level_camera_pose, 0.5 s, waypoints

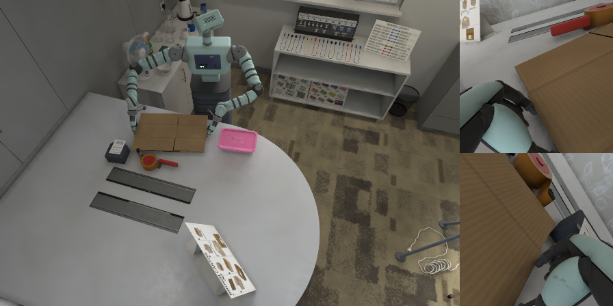R -697 1668 1375, -9 100 0, -3 0 -100, 39, tips 11 4 105, 12 74 105, 5 37 62. L -187 1696 1361, -50 87 2, 6 1 100, 39, tips 13 -3 105, 12 -73 105, 5 -37 62. Base. Camera 2758, -1 82 57, 100 2 0
R326917594491600500497500400039t500500500i500500500m500500500 L453924590450587502506501600039t500500500i500500500m500500500 B500500500

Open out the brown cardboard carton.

R328912594491600500497500400032t502504500i501495501m500500497 L453924590451587501506502600018t500493500i501504500m500500495
